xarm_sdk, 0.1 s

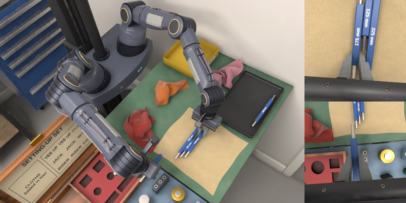R 598 -336 171, 0 38 -93, 100 0 0, 13. L 636 -61 21, 0 -21 -98, -100 0 0, 13. Camera 889 -548 1091, -41 38 -83, 78 62 -10
right.set_servo_cartesian([598.5, -335.6, 171.2, -179.7, -22.1, 89.9])
right.set_gripper_position(102)
left.set_servo_cartesian([635.7, -61.2, 21.3, 179.9, -12.1, -89.7])
left.set_gripper_position(103)

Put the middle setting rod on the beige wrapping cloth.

right.set_servo_cartesian([598.4, -335.6, 171.4, -179.7, -22.1, 89.9])
right.set_gripper_position(0)
left.set_servo_cartesian([635.9, -60.6, 18.6, 179.9, -12.2, -89.7])
left.set_gripper_position(1)
